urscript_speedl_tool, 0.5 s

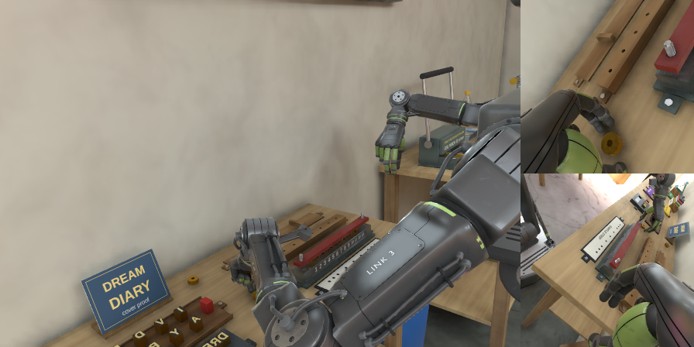R 397 383 1205, 0 100 0, -58 0 -82, 40, tips 15 19 125, 23 74 125, 6 75 126, -10 40 66, -21 39 60. L -48 522 782, 0 100 0, 32 0 -95, 46, tips 15 -16 125, 24 -77 126, 6 -77 125, -10 -40 66, -22 -39 59. Base. Camera 538, -2 29 96, 100 8 0

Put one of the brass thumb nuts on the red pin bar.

speedl(in_tool([0.000, 0.000, 0.000, 0.00, 0.00, 0.00]), a=5) # right
rq_move(149) # right
set_thumb([0.000, 0.000, 0.000]) # right
set_index([0.000, 0.000, 0.000]) # right
set_middle([0.000, 0.000, 0.000]) # right
set_ring([0.000, 0.000, 0.000]) # right
set_little([0.000, 0.000, 0.000]) # right
speedl(in_tool([0.000, 0.000, 0.000, 0.00, 0.00, 0.00]), a=5) # left
rq_move(202) # left
set_thumb([0.000, -0.026, 0.000]) # left
set_index([-0.001, 0.030, 0.000]) # left
set_middle([0.000, 0.029, 0.000]) # left
set_ring([0.000, 0.000, 0.000]) # left
set_little([0.000, 0.000, 0.000]) # left
set_base([0.000, 0.000, 0.000])
